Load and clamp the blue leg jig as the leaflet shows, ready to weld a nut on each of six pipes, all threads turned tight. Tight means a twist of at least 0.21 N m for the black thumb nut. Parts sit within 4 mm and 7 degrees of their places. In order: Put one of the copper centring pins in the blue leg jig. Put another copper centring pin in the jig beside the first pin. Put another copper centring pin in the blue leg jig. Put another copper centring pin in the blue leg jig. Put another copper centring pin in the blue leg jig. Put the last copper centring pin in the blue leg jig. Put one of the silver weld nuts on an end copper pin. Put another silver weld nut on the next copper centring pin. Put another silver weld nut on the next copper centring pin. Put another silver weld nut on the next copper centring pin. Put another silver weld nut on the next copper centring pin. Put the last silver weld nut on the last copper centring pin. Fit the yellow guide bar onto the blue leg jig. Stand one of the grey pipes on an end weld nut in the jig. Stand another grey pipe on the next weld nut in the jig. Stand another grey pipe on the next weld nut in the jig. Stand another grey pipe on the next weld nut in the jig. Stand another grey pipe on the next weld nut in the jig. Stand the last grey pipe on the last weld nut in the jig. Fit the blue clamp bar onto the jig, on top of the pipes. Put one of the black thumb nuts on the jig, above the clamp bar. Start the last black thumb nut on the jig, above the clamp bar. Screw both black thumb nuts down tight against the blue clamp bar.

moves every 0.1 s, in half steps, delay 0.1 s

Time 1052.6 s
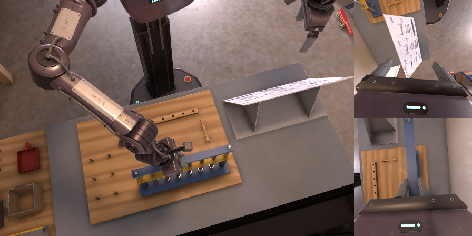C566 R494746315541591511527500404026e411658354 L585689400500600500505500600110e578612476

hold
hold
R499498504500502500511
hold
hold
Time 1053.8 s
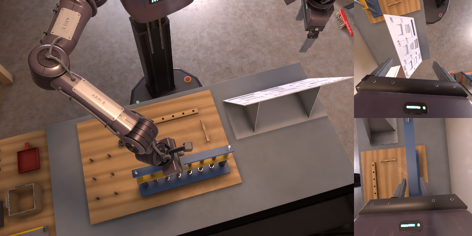C566 R495746315541591511526500403037e411658354 L586689400500600500505500600110e578612475

R494464509501502498513
R473452532499512498500
R447454558501526498500
R424476573501540498500
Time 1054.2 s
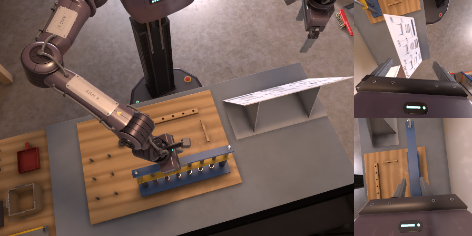C566 R491738319542590508519500402037e397656358 L586690400499600500505500600110e578612476

R410510573501548498500
R408548558501554496500
R412576541501558496500
R414588533499558496500
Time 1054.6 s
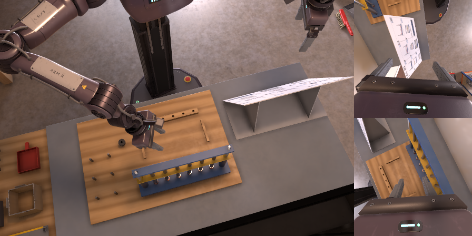C566 R471744333544589491480500402050e373663372 L585689400500600500505500600110e578612475

R413588532499558496500
R410588534499560498500
R410588534497560497500
R410588534497560497500
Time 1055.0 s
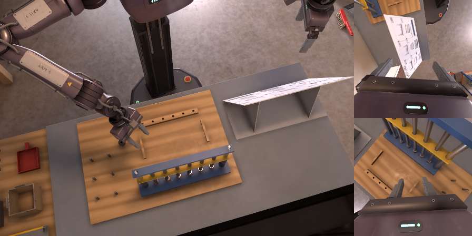C566 R451764340537588471438500421050e362667386 L585689400500600500505500600110e578612475

R410588534497560497500
R417586529496554499500
R431580527496546499500
R460562516498528499500e515526481
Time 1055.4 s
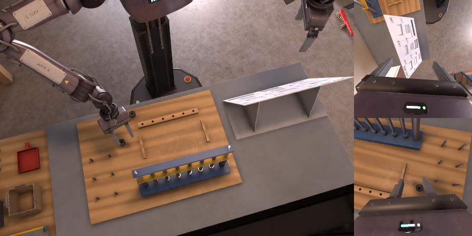C566 R432784346522587456411500455050e361670387 L585689400500600500505500600110e578612475

R488542507
R499520504
R501504502
hold
